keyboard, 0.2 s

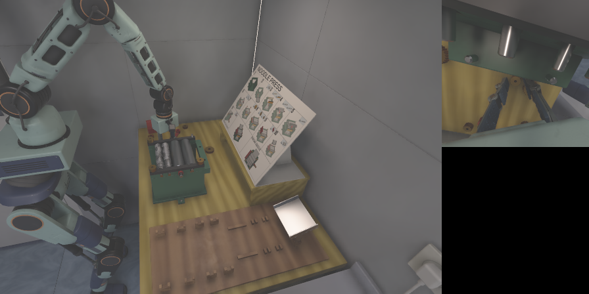R -208 674 823, 0 100 0, -70 0 -71, 37. Base. Camera 700, 3 62 79, 100 -4 0

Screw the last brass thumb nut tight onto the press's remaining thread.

> x26
